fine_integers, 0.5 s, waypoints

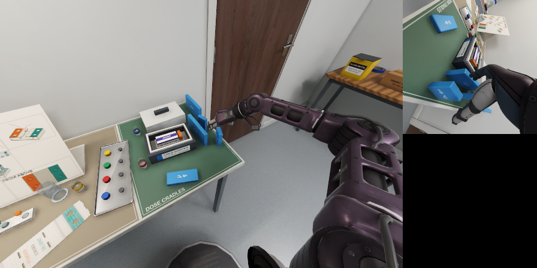R 554 -227 115, 47 -4 -88, 10 100 0, 81, tips 12 -11 103, 20 88 105, 5 90 105, -8 33 56, -18 33 50. Base. Camera 128 -24 552, 66 -18 -72, -26 -96 0
55439,-22742,11491,1316,26513,-270,8060,1228,-1063,10304,2006,8811,10466,499,8971,10547,-792,3331,5553,-1753,3303,5035,0,0,0

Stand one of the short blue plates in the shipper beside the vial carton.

55437,-22701,10469,1248,26530,-305,5199,1236,1091,10490,1994,7287,10537,494,7008,10550,-797,3330,5557,-1736,3305,5047,-2,7,0
